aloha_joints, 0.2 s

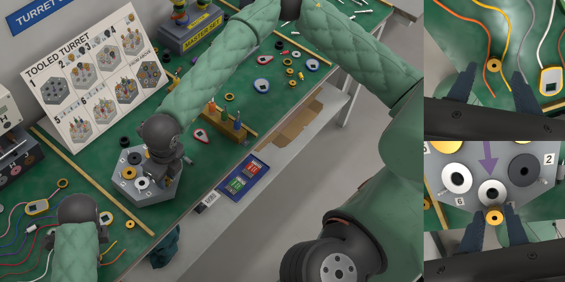R joints 101 2 -98 106 -82 80 -91, 540 274 82, 0 0 -100, 23 -97 0, 29. L joints 115 93 -116 130 87 -90 93, 509 523 50, 0 0 -100, 84 -55 0, 49. Torso joints 452. Base. Camera -23 643 1198, 42 -40 -82, -67 -74 2
[2.015, 1.632, -2.032, 2.262, 1.525, -1.570, 1.625, 0.45, 1.756, 0.029, -1.702, 1.843, -1.432, 1.395, -1.581, 0.26, 0.452, 0.000, 0.000, 0.000]

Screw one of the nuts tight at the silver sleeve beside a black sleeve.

[2.014, 1.632, -2.033, 2.262, 1.524, -1.569, 1.625, 0.45, 1.729, 0.034, -1.680, 1.844, -1.455, 1.418, -2.065, 0.26, 0.452, 0.000, 0.000, 0.000]
